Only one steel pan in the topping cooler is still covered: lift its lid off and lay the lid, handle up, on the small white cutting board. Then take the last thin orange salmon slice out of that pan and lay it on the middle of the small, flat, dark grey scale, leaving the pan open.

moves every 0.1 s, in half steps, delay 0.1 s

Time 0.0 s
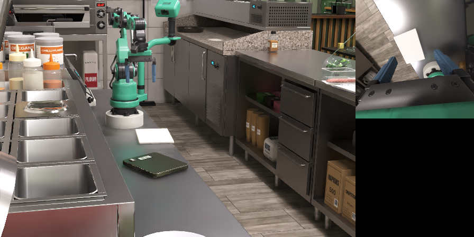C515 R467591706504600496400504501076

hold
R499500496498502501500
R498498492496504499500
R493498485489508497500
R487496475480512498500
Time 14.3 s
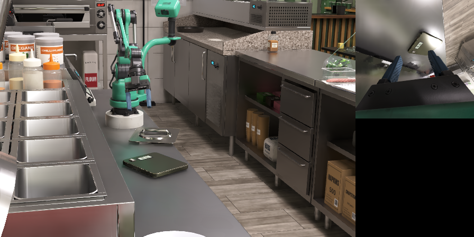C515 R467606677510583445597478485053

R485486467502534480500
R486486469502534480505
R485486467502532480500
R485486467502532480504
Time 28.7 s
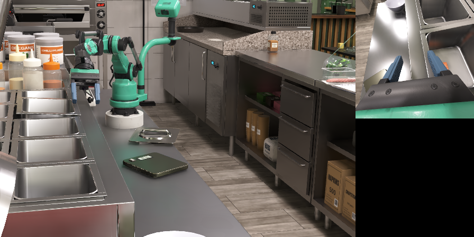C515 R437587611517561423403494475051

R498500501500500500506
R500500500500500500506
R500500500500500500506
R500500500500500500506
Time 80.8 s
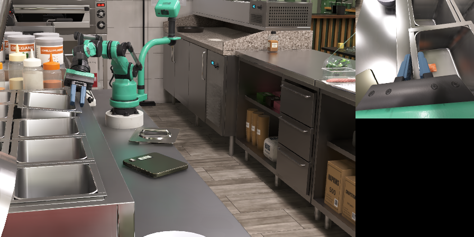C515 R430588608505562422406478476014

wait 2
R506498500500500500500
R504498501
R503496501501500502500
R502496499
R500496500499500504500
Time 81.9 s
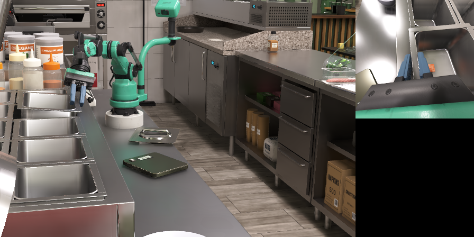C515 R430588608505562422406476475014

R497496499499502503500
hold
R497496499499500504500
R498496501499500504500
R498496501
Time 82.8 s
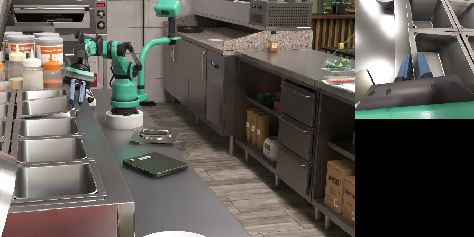C515 R429587608502562421407473476014

hold
R500500500500500500508
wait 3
R498498501501500504500
R496498499500500506500
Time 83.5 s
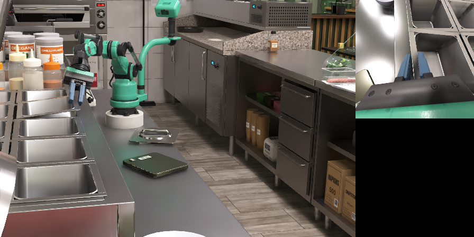C515 R429587608502561421407473476014

R496498499498500507500
R496498499497500509500
R495498497497500509500
R495500497497500509500
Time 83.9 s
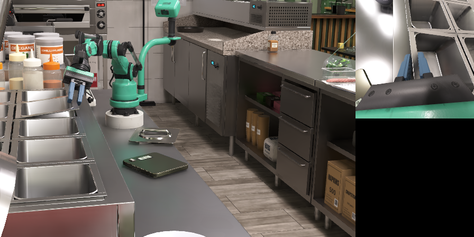C515 R428587608498561421409467477014

R494500500497500509500
R494498500497500511500
R496498499497500511500
R496498499497500511500
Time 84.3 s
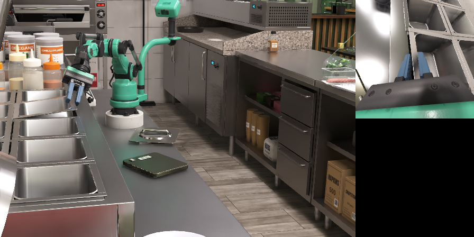C515 R427587607494559419411460477013

hold
R497500499499500503500
hold
hold
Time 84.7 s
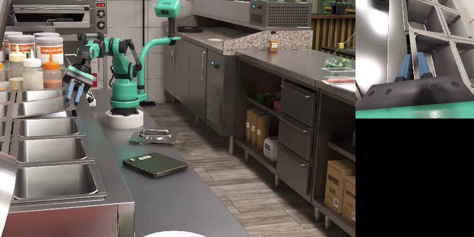C515 R427587607491558419413456478013

R498498501499500503500
R497498499498500507500
R497498499497500509500
R497498499497500511500
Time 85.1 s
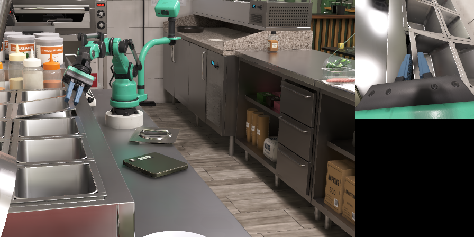C515 R427586607490557418415453478013

R496498499497500511500
R496496499497500511500
R497498499498500507490
hold
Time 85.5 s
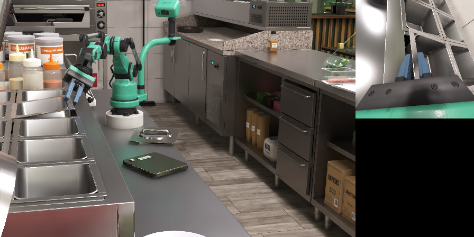C515 R426586607486554417419446479013

hold
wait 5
R500500500
hold
hold
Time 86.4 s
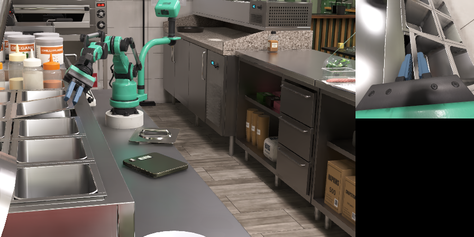C515 R426586607485554417419445479012

hold
hold
R498500501
R497500499
R496500499
hold
R495500497
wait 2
R493498498499500503510
R491498499499500504505
R493498498498500507500
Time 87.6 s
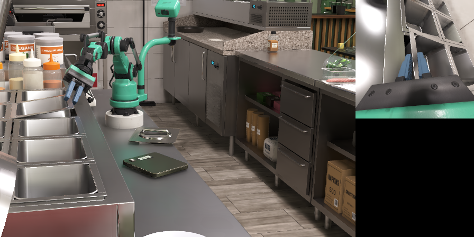C515 R426585607485554417419445479012

R493500498498500507500
R499500503497500505500
R496500506
R496500508
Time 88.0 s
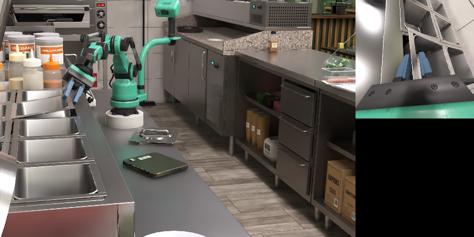C515 R426586607483552416421442480017

R496500506
R496502506
R494502506
R494502506
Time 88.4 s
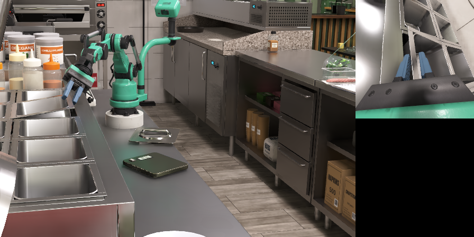C515 R425586608483552416421442480017

R494504506
R494504506
hold
R497500503
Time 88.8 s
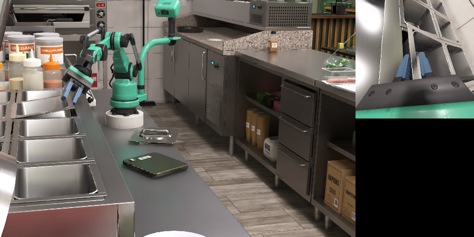C515 R424587610483552416421442480018

hold
hold
hold
R497500497501502497500
R498500494504502494500
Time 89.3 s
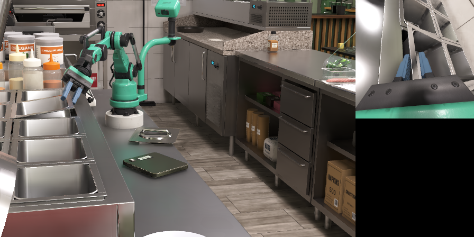C515 R424587610483552416421442480018

R499500492504502492500
R500502494504500492500
R501502491503500491500
R501500491503502491500
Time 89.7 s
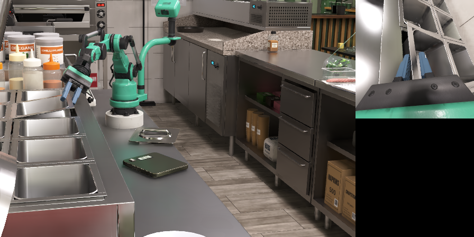C515 R424587609485555418418447479017

R499502492504502492500
R500502494502500493500
R499502492500500494500
R499504492501500496500
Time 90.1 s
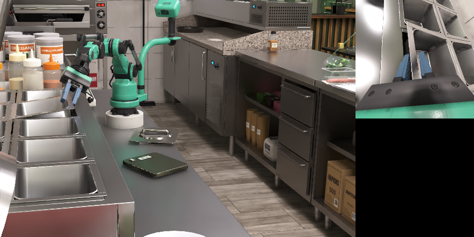C515 R425587607488558419415452478018

R499504492501500496500
R498502492
R498502494
R499502496500500500500
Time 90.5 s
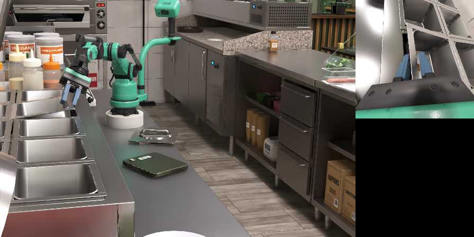C515 R425588606490558419414455478018

R499502496
hold
hold
hold
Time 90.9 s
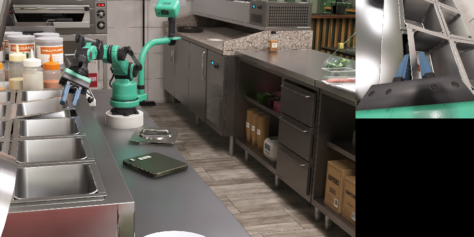C515 R425588605490558419414455478018

R497500499500500500482
hold
hold
hold
hold
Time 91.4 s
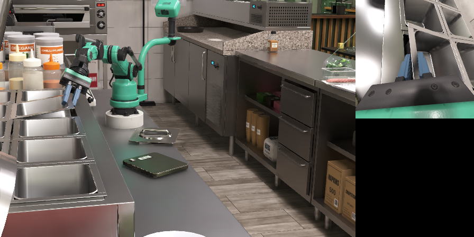C515 R425588605490559420413455478013

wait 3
R496502499
R498502501
R501502502
R503500501
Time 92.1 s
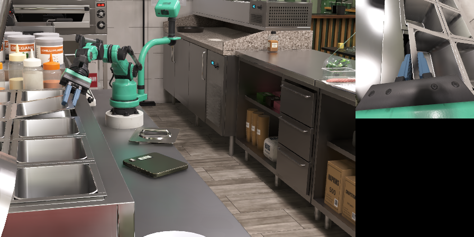C515 R425588605490558419414455478013

R503498501501500502500
R503496503500500506500
R503496503497500509500
R503494503496500512500
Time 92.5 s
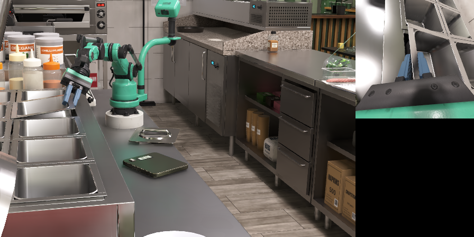C515 R426588606488558419415452478013

R501492504496500514500
R501492504496500514500
R503494503497500511500
R503494503499500509500
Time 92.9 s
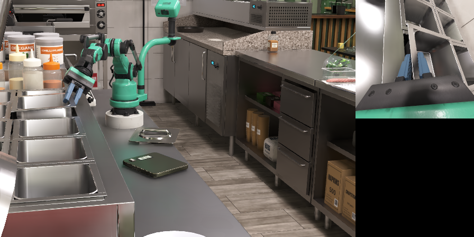C515 R426587607483555418420444479013

R501496502497500505500
hold
hold
R500492500499500503500
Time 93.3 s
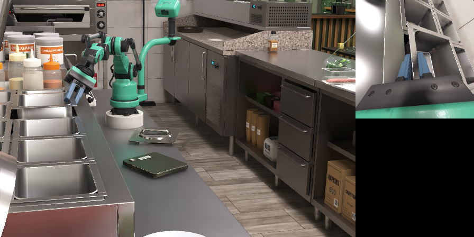C515 R426587607482554418420443480013

R500486500
R501476502499498503500
R501466502497498503500
R499456504494498502500
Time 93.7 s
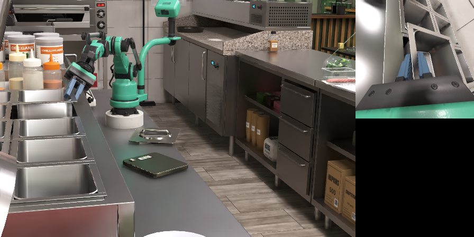C515 R426582607482553417421442480013

R500450506492500501500
R500446506492500501500
R500446506492500501500
R500452506492500501500
